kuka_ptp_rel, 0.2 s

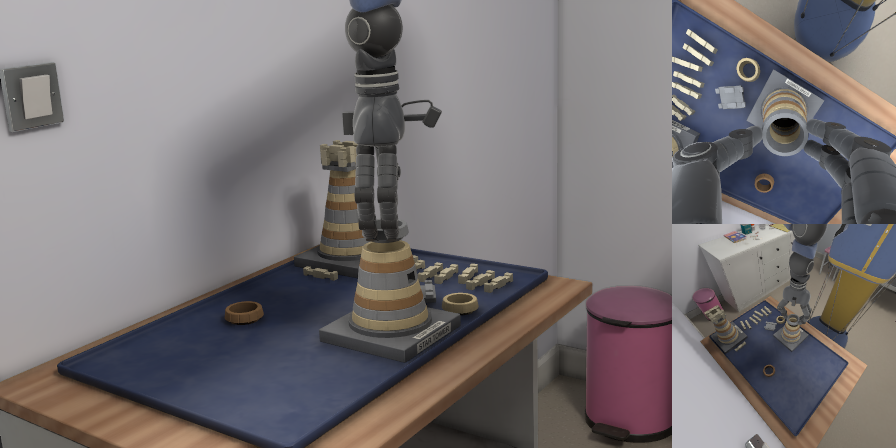R joints 108 26 -114 118 -69 7 65, 641 -61 183, 0 0 -100, -42 91 0, 54, tips 0 -39 176, 15 38 178, -15 38 178. Torso joints 703. Base. Camera -23 945 515, 58 -77 -27, -81 -58 -7

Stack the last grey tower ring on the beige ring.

PTP_REL {A1 -0.53, A2 -0.07, A3 -0.19, A4 -0.24, A5 0.17, A6 -0.52, A7 -0.18}
GRIP(39.5)
